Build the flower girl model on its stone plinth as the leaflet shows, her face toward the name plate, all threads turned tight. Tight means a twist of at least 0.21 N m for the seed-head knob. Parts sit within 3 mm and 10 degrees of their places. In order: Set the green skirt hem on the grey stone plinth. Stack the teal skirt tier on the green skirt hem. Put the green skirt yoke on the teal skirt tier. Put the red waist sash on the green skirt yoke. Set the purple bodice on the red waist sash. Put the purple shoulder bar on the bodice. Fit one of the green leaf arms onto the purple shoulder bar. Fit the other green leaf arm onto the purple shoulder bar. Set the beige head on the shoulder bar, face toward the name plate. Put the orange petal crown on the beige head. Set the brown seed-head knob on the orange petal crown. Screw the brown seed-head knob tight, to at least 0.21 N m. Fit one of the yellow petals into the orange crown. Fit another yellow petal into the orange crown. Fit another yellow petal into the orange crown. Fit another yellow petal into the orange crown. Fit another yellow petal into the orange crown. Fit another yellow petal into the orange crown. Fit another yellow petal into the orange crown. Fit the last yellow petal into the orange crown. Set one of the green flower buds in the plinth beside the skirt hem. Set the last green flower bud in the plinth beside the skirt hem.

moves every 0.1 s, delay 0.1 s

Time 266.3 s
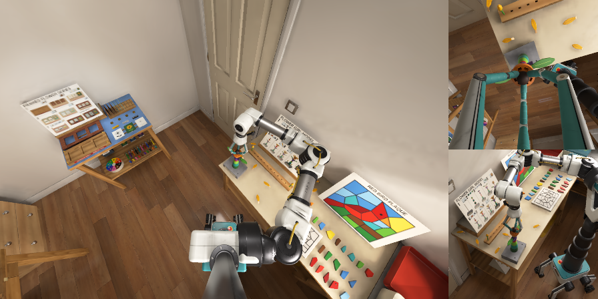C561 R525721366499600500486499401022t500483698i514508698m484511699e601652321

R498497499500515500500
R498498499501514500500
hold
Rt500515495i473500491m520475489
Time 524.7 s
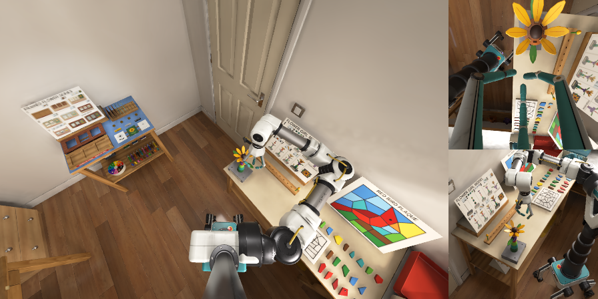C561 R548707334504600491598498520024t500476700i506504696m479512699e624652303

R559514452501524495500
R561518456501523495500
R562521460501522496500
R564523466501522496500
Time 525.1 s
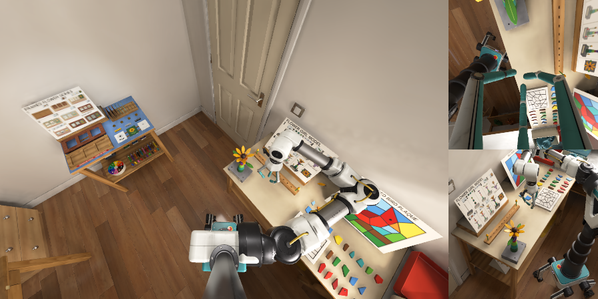C561 R569712317507599492599492490024t500476700i506504696m479512699e639655279

R565525470502522496500
R567526475502522495500
R568528480502522495500
R569529485503522495500
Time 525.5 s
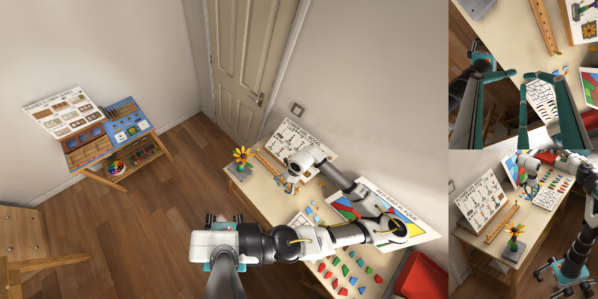C561 R593721306509599492592489463024t500476700i506504696m479512699e647656249

R570530489503522495500
R570531494503522495500
R569532499503521496500
R569533504504521496500e498511479
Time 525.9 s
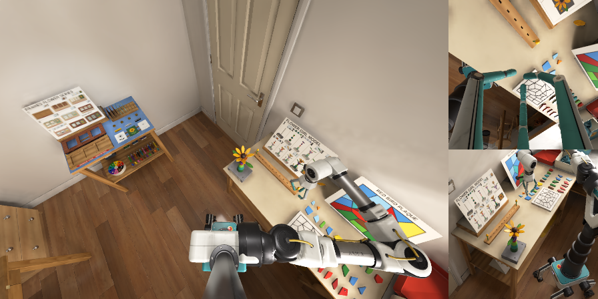C561 R618732303511599492578486439024t500476700i506504696m479512699e647654229

R569533507504521495500e499513488
R568533512505522495500e501512500
R566533516504522495500
R564534520504522495500
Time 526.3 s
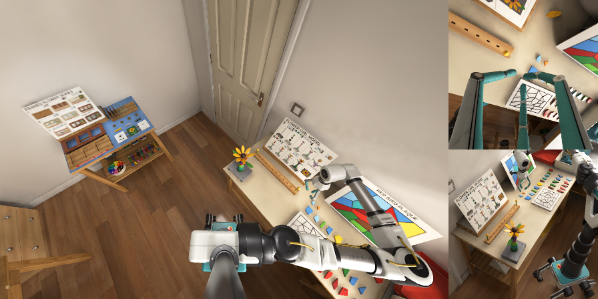C561 R643744305514599492558486420024t500476700i506504696m479512699e646656224

R563534524505522495500
R562535528505522495500
R560535531506523495500
R557536534506524495500
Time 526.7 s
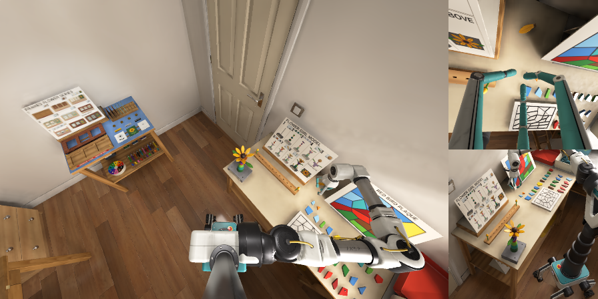C561 R667757313516598492533487406024t500476700i506504696m479512699e647657234

R553536536506525495500
R542531532506522495500
R529525525506519495500
R516517515505514496500
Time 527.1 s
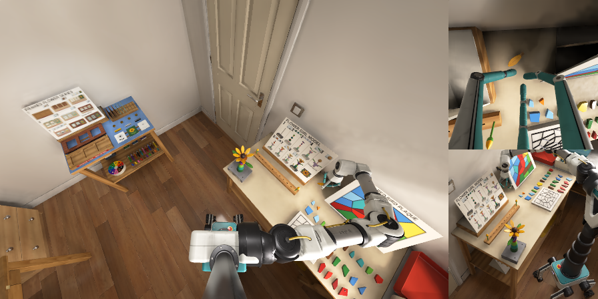C561 R687771325518598492504492400024t500476700i506504696m479512699e646662253

R506511508504510497500
R501505504
R498502501501502499500
hold
